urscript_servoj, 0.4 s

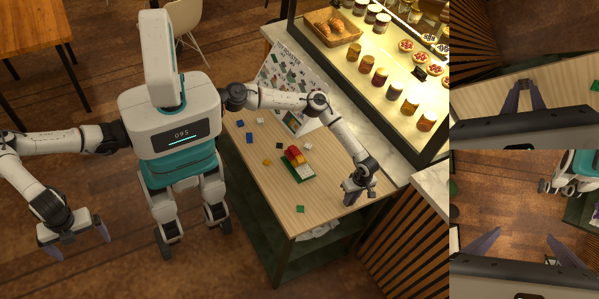R joints -9 119 25 107 -59 95 -153, 366 -392 1150, 0 0 -100, 0 100 0, 128. L joints 67 70 -87 59 -87 69 -17, 439 600 810, 0 0 -100, -10 -99 0, 25. Torso joints 397. Base. Camera 903 -153 2146, -56 23 -80, 40 92 -2
servoj([-0.1489, 2.0703, 0.4318, 1.8616, -1.0228, 1.6537, -2.6790]) # right
rq_move(0) # right
servoj([1.1644, 1.2161, -1.5239, 1.0299, -1.5167, 1.2104, -0.3042]) # left
rq_move(206) # left
set_torso([0.397])
set_base([0.000, 0.000, 0.0000])

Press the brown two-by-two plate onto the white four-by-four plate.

servoj([-0.1479, 2.0693, 0.4313, 1.8621, -1.0233, 1.6542, -2.6791]) # right
servoj([1.2083, 1.2598, -1.5103, 1.1089, -1.5423, 1.2644, -0.2549]) # left
rq_move(255) # left
